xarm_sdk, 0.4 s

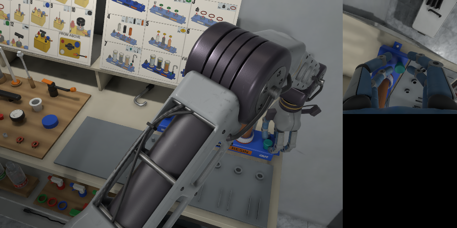R 913 -285 66, 0 0 -100, -90 -43 0, 32, tips 18 -24 146, 18 24 147, -18 24 146, -18 -24 146. Camera 287 -162 748, 66 21 -72, 32 -95 2
arm.set_servo_cartesian([912.8, -285.2, 65.9, -179.8, 0.0, -64.7])
arm.set_gripper_position(216)
arm.move_thumb(18.4, -24.1, 146.3)
arm.move_index(18.4, 24.0, 146.5)
arm.move_middle(-18.4, 24.4, 146.4)
arm.move_ring(-18.4, -23.9, 146.4)

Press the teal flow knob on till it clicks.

arm.set_servo_cartesian([912.7, -286.9, 79.3, -179.8, 0.0, -64.7])
arm.set_gripper_position(188)
arm.move_thumb(18.4, -21.1, 146.3)
arm.move_index(18.4, 20.0, 146.5)
arm.move_middle(-18.4, 21.4, 146.4)
arm.move_ring(-18.4, -20.9, 146.4)
